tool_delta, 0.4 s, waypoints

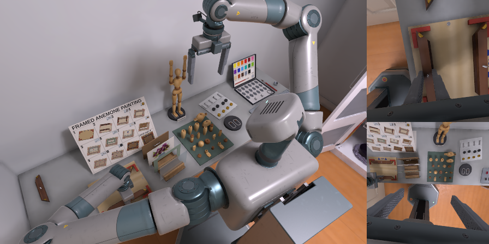R 114 532 697, 0 100 0, 88 0 47, 128. L -231 1088 406, -4 100 -2, -57 0 82, 23. Base. Camera 1132, 4 76 65, 100 -5 0

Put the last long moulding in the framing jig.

R500500500 L495499507500498500478 B500500500
